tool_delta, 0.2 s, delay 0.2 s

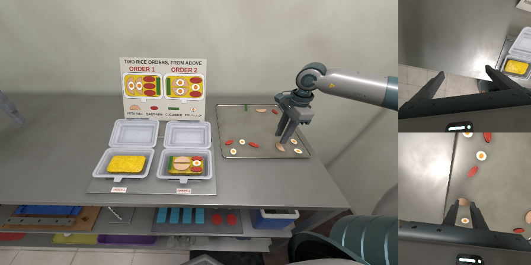R 343 468 459, -1 100 -3, -8 3 100, 34. L -596 293 338, 0 100 0, 95 0 33, 128. Base. Head -19 44. Camera 1346, 0 69 72, 100 0 0

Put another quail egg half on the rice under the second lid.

R415514516497499498500 L500500500500500500500 B500500500
